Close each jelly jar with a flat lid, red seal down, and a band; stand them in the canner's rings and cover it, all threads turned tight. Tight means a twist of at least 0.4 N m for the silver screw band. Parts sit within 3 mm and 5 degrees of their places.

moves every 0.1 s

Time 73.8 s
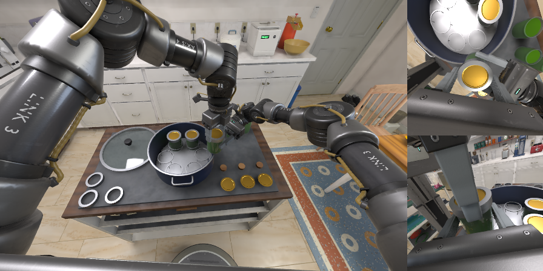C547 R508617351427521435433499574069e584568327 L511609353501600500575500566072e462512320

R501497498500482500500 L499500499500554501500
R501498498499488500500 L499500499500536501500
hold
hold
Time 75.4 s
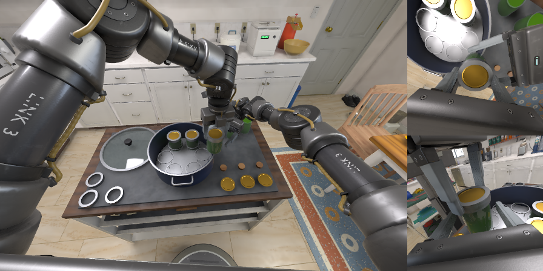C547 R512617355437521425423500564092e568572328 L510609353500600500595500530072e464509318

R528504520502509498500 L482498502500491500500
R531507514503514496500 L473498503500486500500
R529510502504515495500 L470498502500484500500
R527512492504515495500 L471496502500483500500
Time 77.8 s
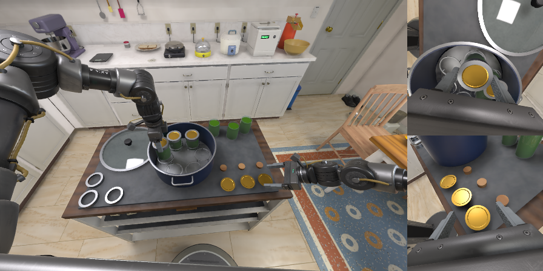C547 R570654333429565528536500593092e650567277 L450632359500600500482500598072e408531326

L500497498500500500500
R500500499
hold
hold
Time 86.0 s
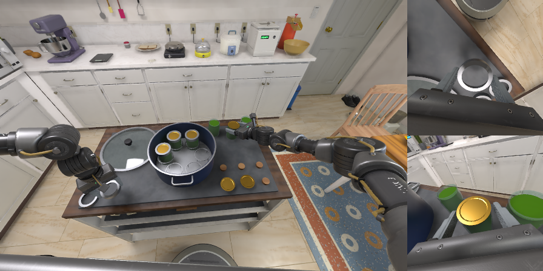C547 R538649408443542571578501562081e607589313 L403652313500600501424501436072e355552289

R499514501515500510500 L515467505499481500500e510480512
R500512500512500508500 L517467507499481500500
R501506499506500505500 L519468507500481500500
L519470506500482500500
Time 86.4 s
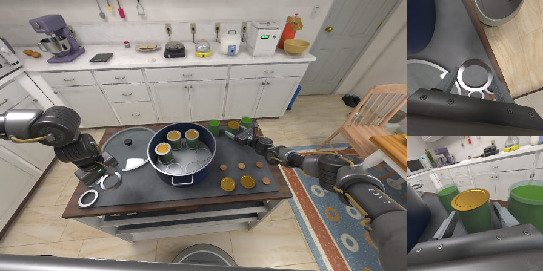C547 R538654408439521576578500563081e601601309 L410637316500600500446500416072e359544293

L517473505500484500500
R499500500 L512481504500489500500
L506491502500494500500
hold
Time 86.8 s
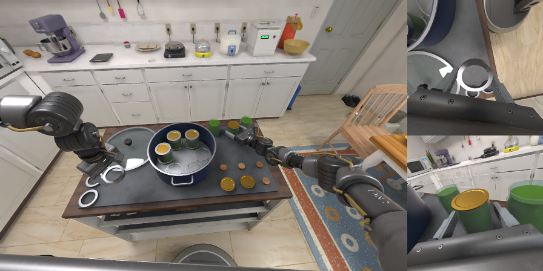C547 R538654408439521576578500563081e601601309 L415629317500600501460501408072e362538297

hold
hold
hold
R501500500500500500460
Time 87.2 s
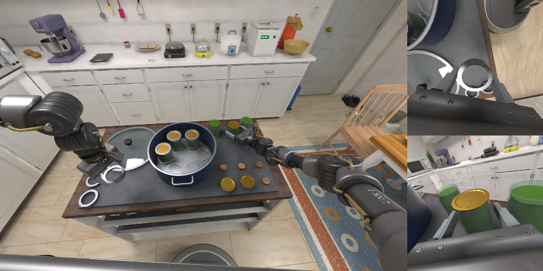C547 R538653408439521576578500563081e601601309 L415629317500600500461500408072e363539297

R500500500500500500460
R500500500500500500460
R500500500500500500460
R500500500500500500490
R500500500500500500490
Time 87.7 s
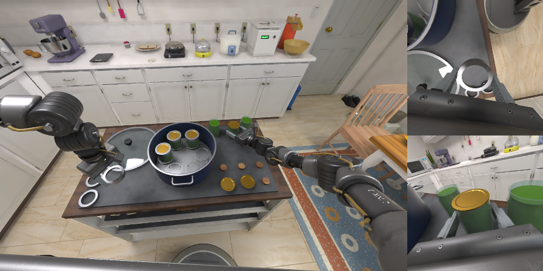C547 R538653409439521576578500563069e601601309 L415629317500600500461500408072e363539297

R500496498500500500490 L500500500500488500500
R501488496 L500500500500466500500e501498501
R503475491 L507496502500458500500
R506462486 L519490506500469500500e517483516
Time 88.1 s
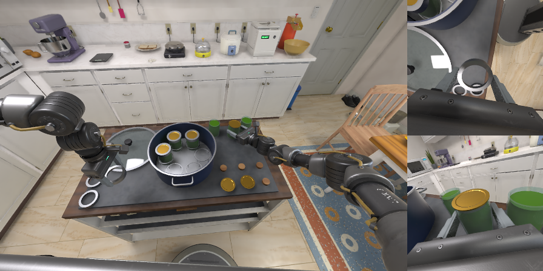C547 R539648406439521576578500562069e606598308 L417628318500600500502500400072e364538297

R508455479501501500500e540468494 L532484510500480500500e531475525
R510452476501502500500e540467491 L543478514500483500500e539472530
R507453473501503501500e536470488 L548476515500482500500
R501456470500503501500 L548476516500481500500
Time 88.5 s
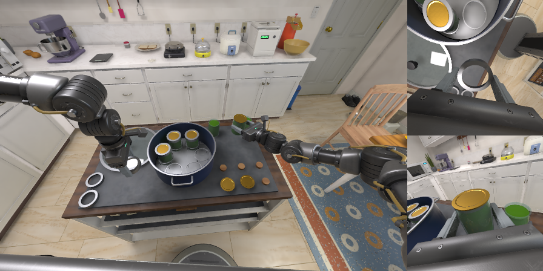C547 R542630396442521579580500559069e621585305 L433620324500600500527500404072e377528308

R490461465500503500500 L548476516500481500500
R480469462501503500500 L547476516500481499500
R470480461501504500500 L548476516500481499500
R464489462501504501500 L548476517500480500500e547475512
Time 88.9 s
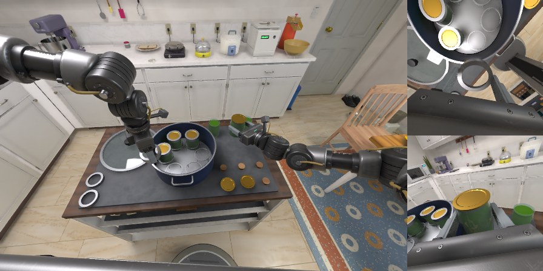C547 R534620381447521582584499555069e628581301 L453610332500600500552500414072e395521318

R461494463501503501500 L548476517500481500500e550470508
R461497463500503501500 L548476517501481500500e549476506
R462496463500503500500 L549478516501481500500e546486506
R460496463500503500500 L550481516500480500500e548492506
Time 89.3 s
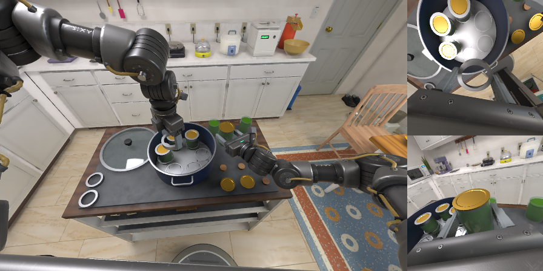C547 R521619367450521584586500551069e620591303 L470602338499600500571500429072e415511321

R464496468501503501500 L550485517500481499500e549495505
R471497474501503501500 L551489518501481499500
R481498481 L553493518501481500500
L554496518500481500500
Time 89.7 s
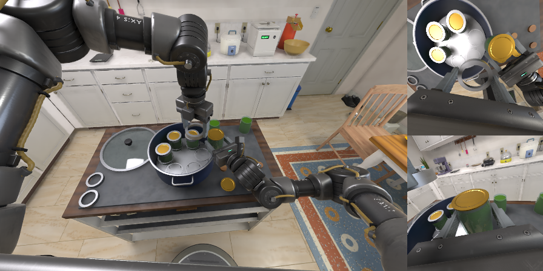C547 R509618356453521586588500548069e607606302 L494596347500600499589500454072e437511323

R499499498 L550499516500482500500
L543501514501485500500
L530503510501490500500
L517505506501495499500
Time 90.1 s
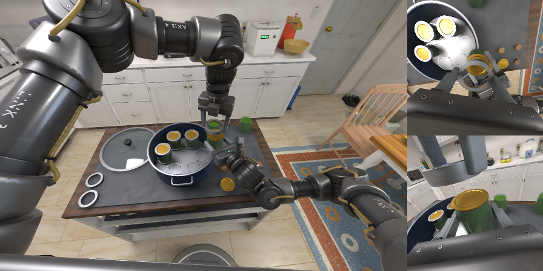C547 R509618356453521586588500548069e605607302 L509597353499600499596500472072e456515323

L506505503
L501504501
L500503500
hold
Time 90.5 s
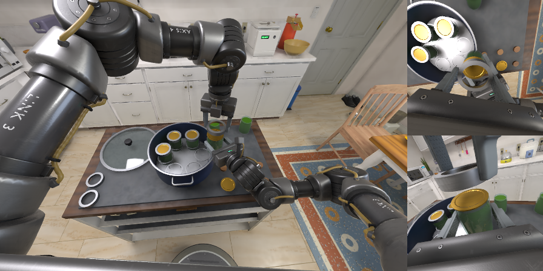C547 R509618356453521586588500548069e606606302 L511599353500600500596500472072e458516323

hold
hold
hold
hold
hold
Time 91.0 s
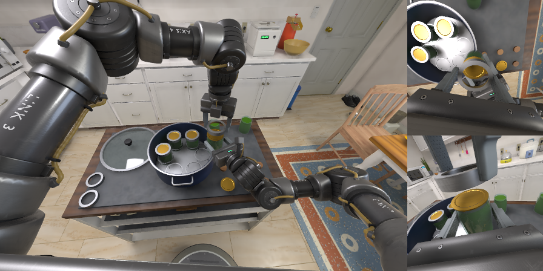C547 R509618356453521586588500548069e606606302 L511599353500600500596500472072e458517323

L499510499e501503501
L498519499
L498522499
L499517500500500500500
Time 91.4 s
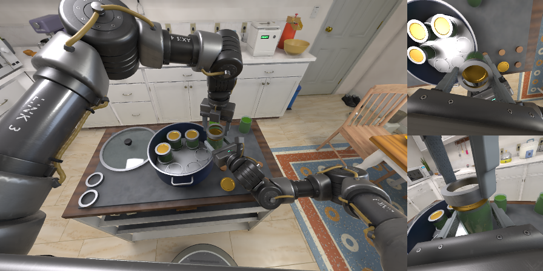C547 R509618356453521586588500548069e606606302 L510605353500600500596500472072e457519325

L500510500
hold
L500500499
hold
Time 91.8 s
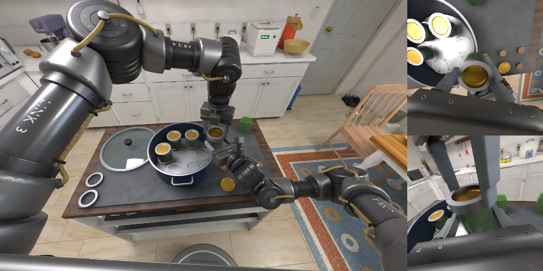C547 R509618356453521586588500548069e606606302 L510608353500600500596500472072e458521325

hold
hold
L500502500
R500498499501499500500 L501504499500503500500
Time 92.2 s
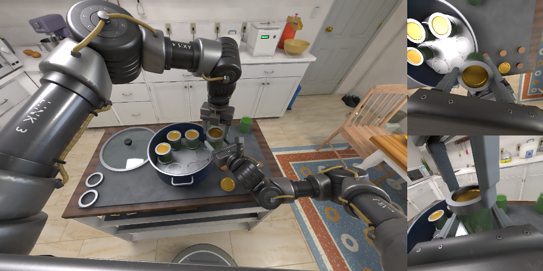C547 R509618356453521586588500548069e606606302 L510608353500600500596500472073e458521325

R499497499501493500500 L500504499500522501500
R498497499501485500500 L500501500500543501500
R498496499501480500500e533449510 L501500500500556500500e506486493
R499497497500479500500 L501501499500559500500
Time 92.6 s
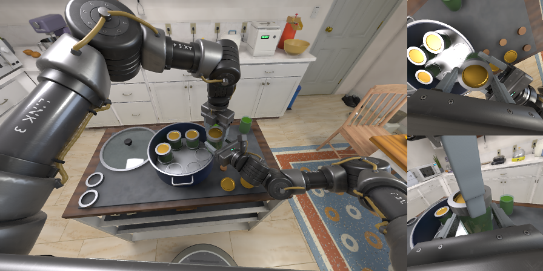C547 R508618356439520577579500562069e615594305 L510609353500600500572500430072e459519324

R498497497500480500500 L501501498499559500500
R498497498501481500500 L500501499499558501500
R498497498501481500500 L500501499500558501500
R499497498501480500500 L501501499500559500500
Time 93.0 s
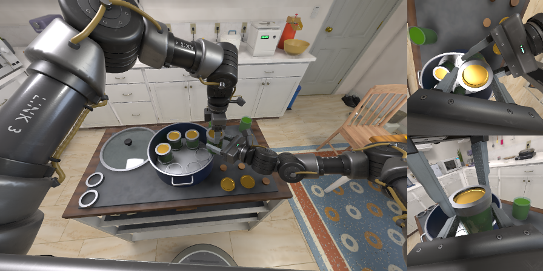C547 R508618355420520557558500581069e622582306 L510609353500600500499500400072e461514322

R499497498501480499500 L501500499499559500500e504496497
R499497498500481500500 L501500499499558501500e502502500
R498498498500481500500 L500501499499557501500e501503501
R498498498501481500500 L500501499499557500500e501501500
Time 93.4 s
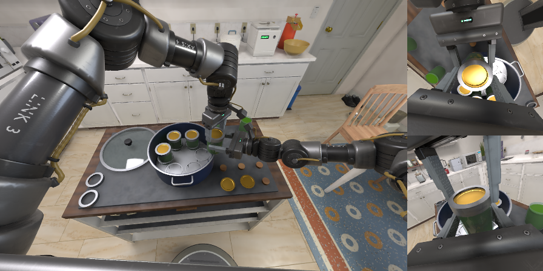C547 R507618354408520533533500594069e623575308 L510609354500600500426500433072e461513321

R499498498501481499500 L500500499499558500500e501499499
R499497498501481500500 L500500498499558501500e502500499
R499497498501481500500 L500500498499558501500e501501500
R500498499501481500500 L499501499499557501500e501501500
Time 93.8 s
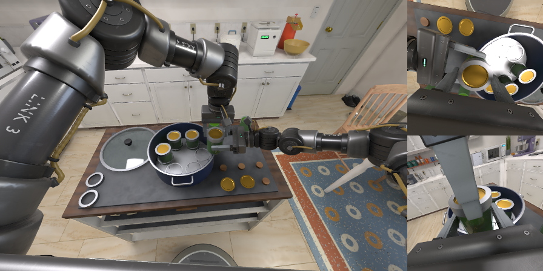C547 R507617353402520506506500600069e619571312 L510609353500600500400500508072e461513321

R500498499500481499500 L499501499499557500500e500501501
R500498499500481500500 L499500499499558500500e500500500
R500498498500481500500 L498500499499558501500e501501500
R500498498501481500500 L499501499500558501500e502500499
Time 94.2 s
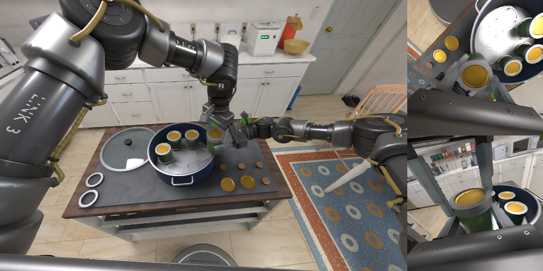C547 R507617352404521479478500598069e610569317 L511609353500600500438500578072e462513321

R501498498500481500500 L499500499500557500500e501498499
R501498498500480500500 L499500499499558501500e500501500
R500498498500480500500 L498500499499558501500e500502501
R500499498500481500500 L498501499499557500500e499502501
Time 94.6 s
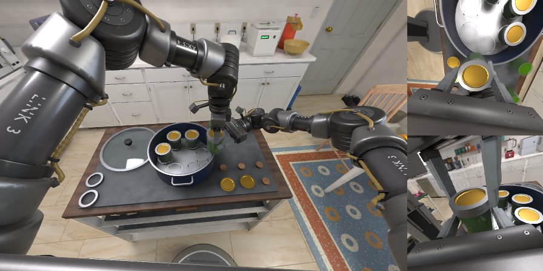C547 R508617352414521453452500588069e597568323 L511609353500600500514500599072e462513321

R501499498500481500500 L498501499499557500500e499500500
R501498498500481500500 L499500499499558500500e500500500
R501498498500480500500 L499500499499558501500
R501498498500482500500 L499500499499554500500
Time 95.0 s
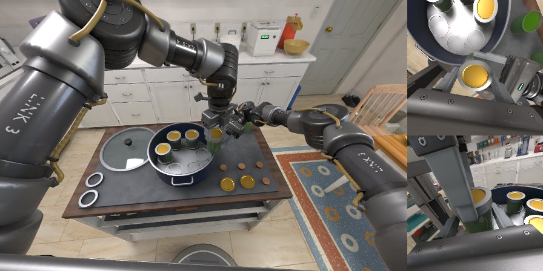C547 R508617351430521432430500572069e580571327 L511609353500600500581500559072e462512320

R500499498500488500500 L498500499499536500500
R500498498
hold
hold
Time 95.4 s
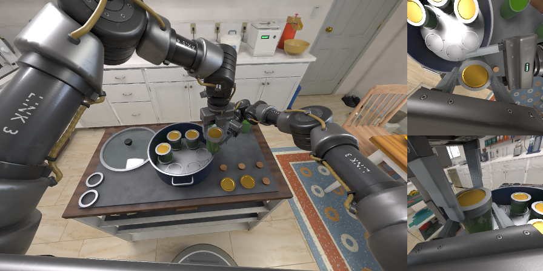C547 R508617352434521428426500567069e575572327 L510609354500600500594500535072e463511319

L501500498
R501499497500495500523
hold
hold
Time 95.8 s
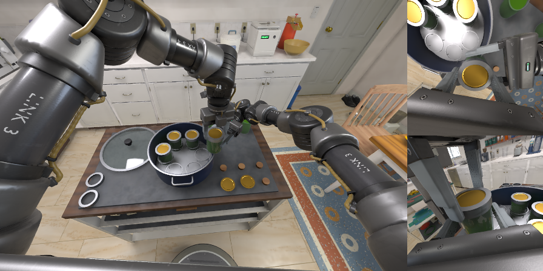C547 R508617352435521427425499567080e574572327 L510610353500600499595500532072e463511319

hold
L500497500501500500500
hold
R501501500500503500500
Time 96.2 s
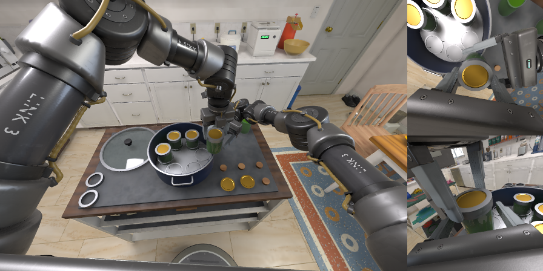C547 R508617351437521425423500564092e572573328 L510610353500600500595500530072e463511319

R503500502500511500500
R506499504500518500500
R508499505500521500500
R508499505500521500500
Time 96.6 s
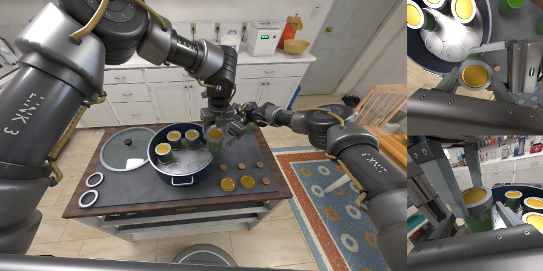C547 R510617352425521437435500576092e587570326 L510610353500600500595500530072e463510319

R506499505500521500500
R510499507500517500500
R520500510500509500500
R531504509501506498500 L495498503500496500500
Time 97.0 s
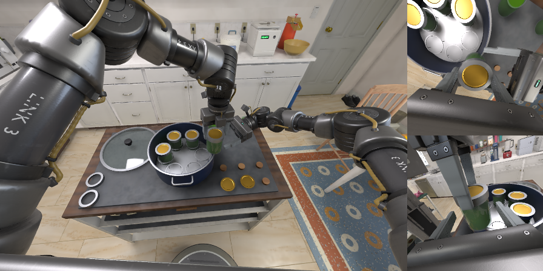C547 R515617356412521458457500590092e602568322 L510609353500600500595500530072e463511319

R539510503503510493500 L487498510500489500500
R539518491504514489500 L480499516500482500500
R533525479504516488500 L478501516500480500500
R526530470503516488500e543486472 L479504515500480500500
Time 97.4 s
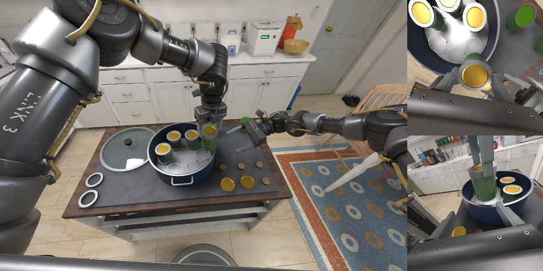C547 R529624354409534475474500596092e617561315 L503610358500600499587500550072e458512321

R525531467502517488500e544496466 L480510515501479500500
R525531468501516487500e539502466 L484517512501479500500
R525532468500516487500e535507465 L490524508500479500500
R524534470500516487500e530511466 L495526504500480500500
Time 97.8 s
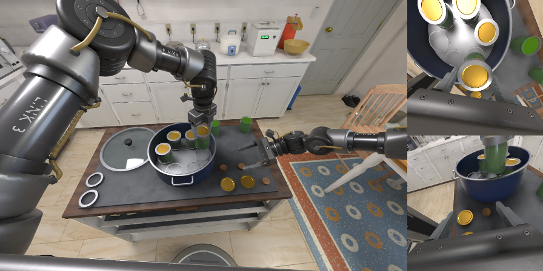C547 R539635343412548495494500600092e633561302 L497616363500600500571500570072e454519325

R523536472499516487500e523512471 L498527501500480500500
R518536477499514489500e513512481 L499526499500481500500
R512535484499511491500e505511491 L499527499500482500500
R506525492499507494500 L499520500500487500500
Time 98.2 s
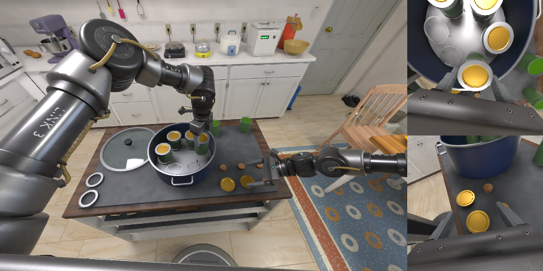C547 R548651332423562513517500599092e640567293 L496629364500600500546500589072e453529329

R502513497 L500510500
hold
hold
hold
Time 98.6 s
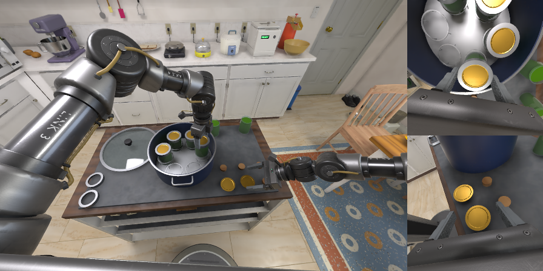C547 R548655331425564515520500598092e640568293 L496632364500600499541501591072e453532329

hold
hold
R500508500500500500488 L500506500500492500500
R500516499 L501513499501484500500
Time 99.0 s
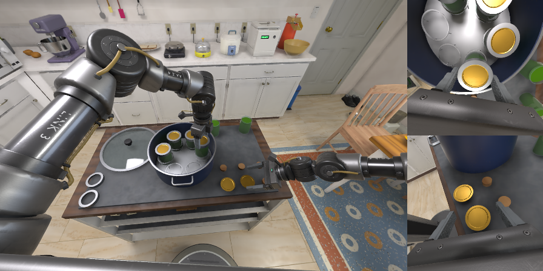C547 R548655331425564515520500598092e640568293 L496632364500600500541501591072e454532329

R500519499 L501518499501481500500
R500515500 L501516500500482500500
R500509500 L500516499500487500500
L500514499500493500500
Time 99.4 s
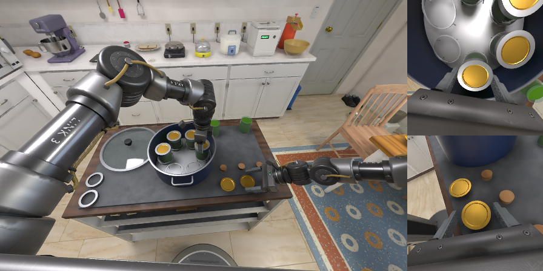C547 R548662331425564515520500598080e638572294 L497641364500600500515500599072e454540330

L499508499
hold
L500499499
hold
hold
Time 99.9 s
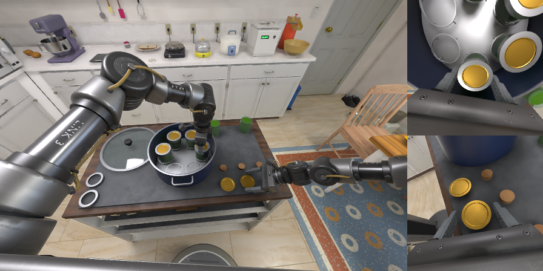C547 R548662331425564515520500598080e638573294 L497643364500600500513500599072e454542331

hold
R499500499500500500484 L499500499500500500511
hold
hold
R500499500 L500500500
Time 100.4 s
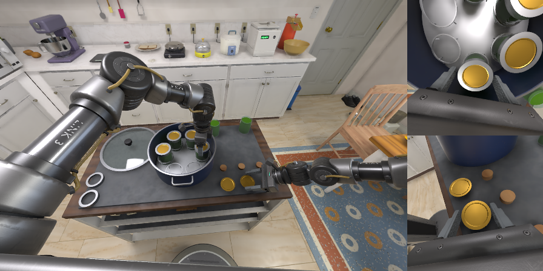C547 R548662331425564515520500598067e638573294 L496643364500600500513500599083e454542331

hold
R500500500500500500496
R500500500
hold
R499495503 L500495500
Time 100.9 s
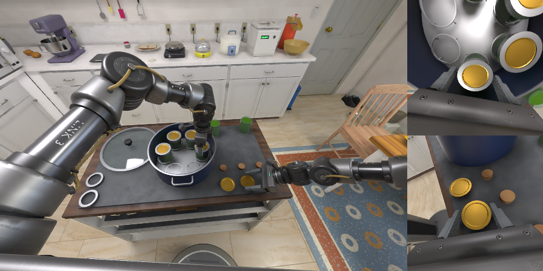C547 R548662331425564515520500598066e638573294 L497643364500600500513500599083e454542331

R498486507 L499487500
R494476516500502500500 L494476498500496500500
R490468527500507500500 L484467495500490500500
R486465536501511500500 L470468492500485500500
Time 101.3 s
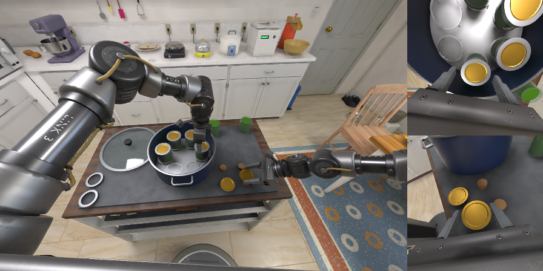C547 R546654337425564518524500597066e637568296 L494635363500600500507500600083e449535331

R484466542500513500500 L456480490500482500500
R483471547500514500500e485486520 L448492488500481500500
R482477551500514500500 L445498487500480500500
R482484553501515500500 L445499487500481500500
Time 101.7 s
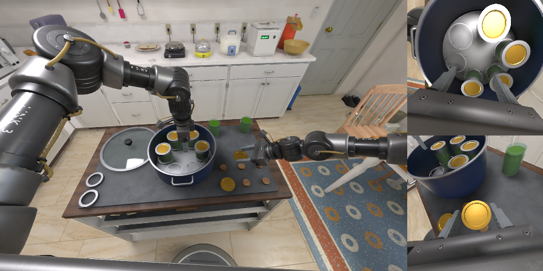C547 R539642356430564532541500591066e632563303 L475629358500600500480500598083e428530330

R482489554501515500500 L445500486500481500500
R482491553500514500500 L446500486500481500500
R482493553500514500500 L446500486499481500500
R481494554501515500500e464500525 L446500486499481500500
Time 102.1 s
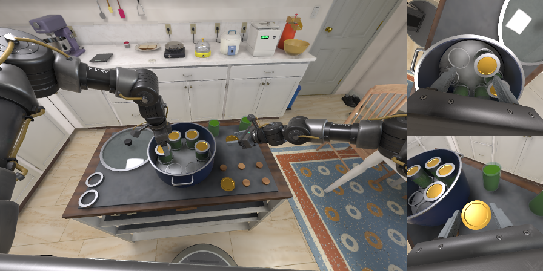C547 R532638375436564543556501583066e619564313 L455629353500600501458499591083e405530325

R482495553501515499500 L446500486500481500500
R483494549500512499500 L445500486500481500500
R487495540500508500500 L446500486500481500500e455500475
R491497527 L446501486500481500500
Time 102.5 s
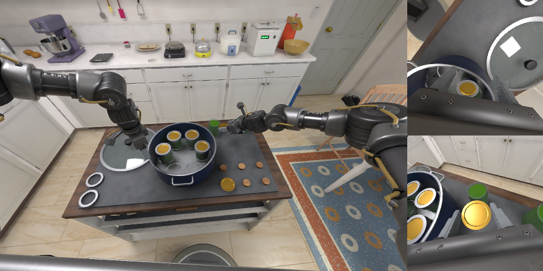C547 R524636397446564554571500570066e605564321 L431629346500600500432500574083e386531316

R497499512 L447504486500481500500
L448510486499481501500
L449516487499481501500
L450521488500481500500e466524471
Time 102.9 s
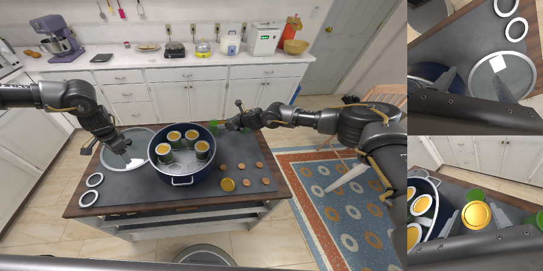C547 R523636400447564555572500570066e602564323 L409633340500600500415500553083e370535304

L452525488500481500500
L452528488500481500500
L453527489500481500500e477525473
L453527488500481500500
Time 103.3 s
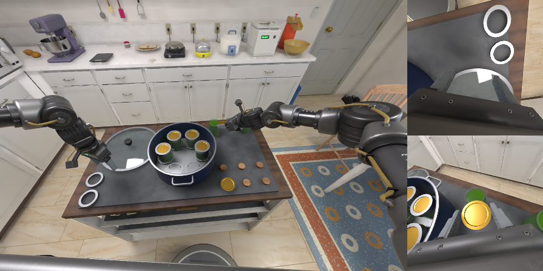C547 R523635400447564555572500570066e602564322 L390643335500600500404501528083e358545292

L454526488500482501500
L459524489501484501500
R500500500 L466520491501489500500
L477514494500494500500
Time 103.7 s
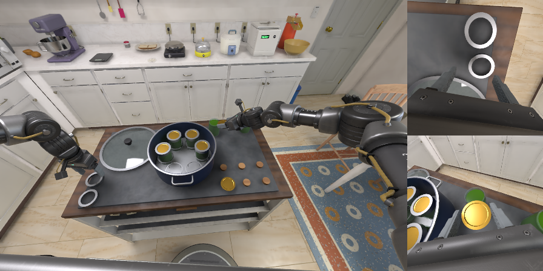C547 R523635400446564555572500570066e602564322 L373653330500600500400500506083e352551282

L489506498
hold
hold
hold
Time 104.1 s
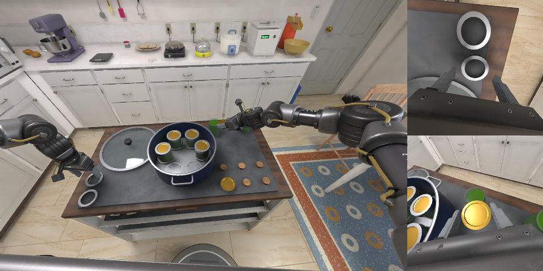C547 R523635400446564555572500570066e602564322 L370654329500600500400500504083e352552281

R492502509 L501507500
R483504519 L501516501
R475506528500501499500 L500522501
R473508530 L499522501e503514503
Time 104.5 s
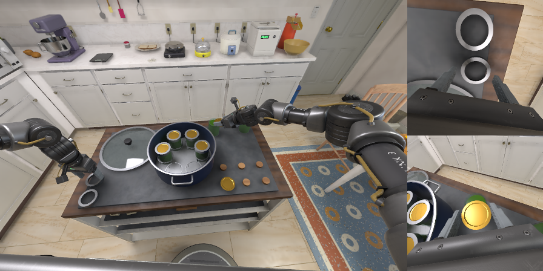C547 R517636407447564555572500570066e593566325 L370659330500600500400500504083e353554284

R479512522 L500518500501500500500
R490514511 L500513499
R498511503 L501507500
hold
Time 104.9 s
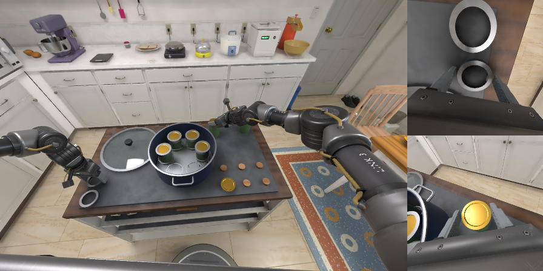C547 R512642413448564556572499569066e582571327 L370667330500600500400500504083e354559284

hold
hold
hold
hold
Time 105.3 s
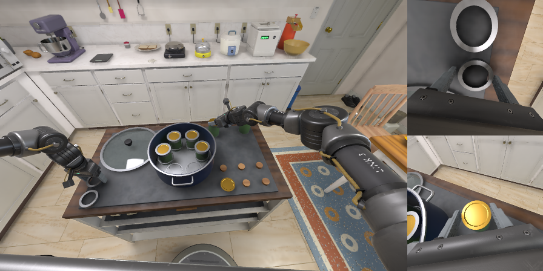C547 R511642413447564556572499569066e581571327 L370667330500600500400500504083e354559284

hold
hold
R501500500
hold
